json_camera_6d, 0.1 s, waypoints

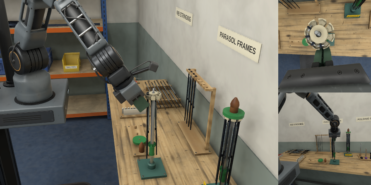R 9 40 863, 53 69 50, 31 39 -87, 2. Camera 654, 0 -91 -41
{"arm": {"position": [0.009, 0.040, 0.863], "rotation": [0.789, -0.614, 0.012, 0.313, 0.385, -0.868], "gripper": 0.002}}

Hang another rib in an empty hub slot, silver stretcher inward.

{"arm": {"position": [0.009, 0.038, 0.868], "rotation": [0.821, -0.562, -0.103, 0.161, 0.400, -0.902], "gripper": 0.000}}
